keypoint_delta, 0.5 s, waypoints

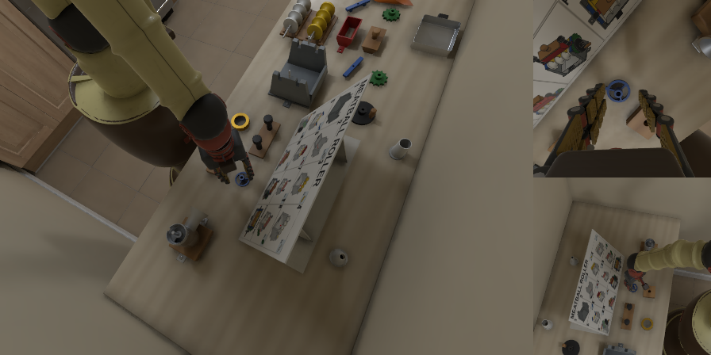R -147 635 247, 0 100 -1, -95 -1 -32, 52. Base. Camera 698, -9 93 35, 99 10 0

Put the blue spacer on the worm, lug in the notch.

R504501506501499502501500502 B500500500
